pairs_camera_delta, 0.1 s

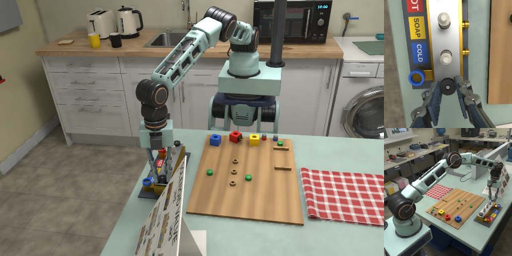R -94 147 987, 5 86 50, 100 -5 0, 25. Base. Camera 709, -5 -86 -51

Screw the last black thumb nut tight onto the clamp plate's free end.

position x=+1 y=-1 z=+0 rotation rx=+0.2 ry=+0.9 rz=+0.3 grip=-25 | base forward=+0 left=+0 turn_left=+0.0
